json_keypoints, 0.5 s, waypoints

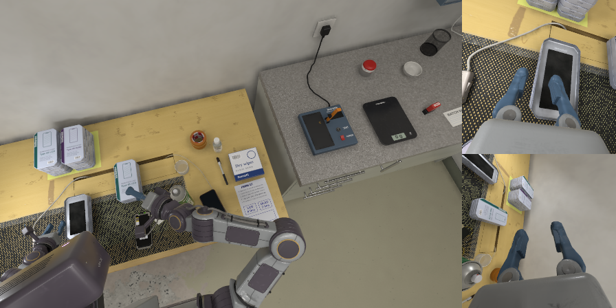R 405 -36 1165, 61 73 -31, 20 24 95, 36. L 457 397 844, 76 -1 -65, -1 -100 0, 33. Base. Camera 181 -273 1913, 34 -8 -94, -26 -97 -1
{"right": {"points": [330.9, -123.3, 1202.2, 399.1, -42.9, 1138.3, 410.2, -29.6, 1191.5]}, "left": {"points": [365.3, 397.7, 921.9, 456.7, 370.8, 844.4, 457.2, 423.4, 844.5]}, "base": [0.0, 0.0, 0.000]}

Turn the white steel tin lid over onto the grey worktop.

{"right": {"points": [331.0, -123.5, 1202.3, 399.1, -43.0, 1138.4, 410.2, -29.7, 1191.6]}, "left": {"points": [388.8, 395.2, 885.6, 480.6, 378.4, 808.6, 480.8, 410.0, 808.4]}}
